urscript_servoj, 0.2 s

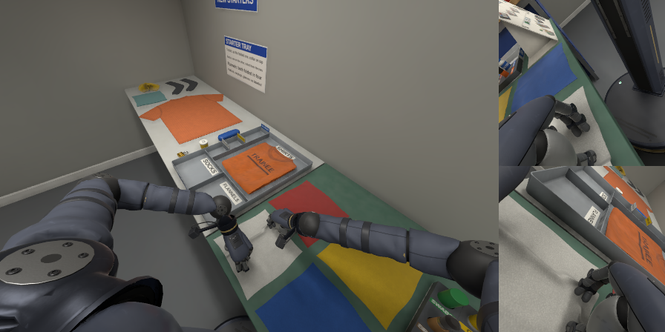R joints 70 15 -113 86 43 -29 42, 476 70 16, 1 1 -100, 52 86 1, 35, tips 15 23 124, 24 74 126, 7 71 126, -10 40 62, -21 39 57. L joints 48 55 -89 108 95 -54 -81, 311 166 15, 0 0 -100, 51 86 0, 26, tips 16 -29 124, 24 -69 125, 6 -71 125, -9 -40 66, -21 -39 59. Torso joints 800. Base. Head 24 44. Camera 125 34 695, 66 29 -69, 41 -91 0
servoj([1.2243, 0.2587, -1.9787, 1.5082, 0.7433, -0.5105, 0.7323]) # right
rq_move(163) # right
set_thumb([0.015, 0.023, 0.124]) # right
set_index([0.024, 0.074, 0.126]) # right
set_middle([0.007, 0.071, 0.126]) # right
set_ring([-0.010, 0.040, 0.062]) # right
set_little([-0.021, 0.039, 0.057]) # right
servoj([0.8374, 0.9557, -1.5538, 1.8823, 1.6574, -0.9504, -1.4145]) # left
rq_move(186) # left
set_thumb([0.016, -0.029, 0.124]) # left
set_index([0.024, -0.069, 0.125]) # left
set_middle([0.006, -0.071, 0.125]) # left
set_ring([-0.009, -0.040, 0.066]) # left
set_little([-0.021, -0.039, 0.059]) # left
set_torso([0.800])
set_base([0.000, 0.000, 0.0000])
set_head([0.4188, 0.7665])

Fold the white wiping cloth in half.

servoj([1.2241, 0.2571, -1.9794, 1.5055, 0.7451, -0.5091, 0.7311]) # right
rq_move(115) # right
set_thumb([0.015, 0.012, 0.124]) # right
set_index([0.024, 0.080, 0.125]) # right
set_middle([0.006, 0.081, 0.125]) # right
set_ring([-0.010, 0.039, 0.064]) # right
set_little([-0.021, 0.039, 0.059]) # right
servoj([0.8359, 0.9541, -1.5548, 1.8793, 1.6563, -0.9487, -1.4160]) # left
rq_move(106) # left
set_thumb([0.015, -0.011, 0.124]) # left
set_index([0.023, -0.087, 0.125]) # left
set_middle([0.006, -0.082, 0.125]) # left
set_ring([-0.010, -0.040, 0.065]) # left
set_base([0.000, 0.000, -0.0001])
set_head([0.4170, 0.7669])
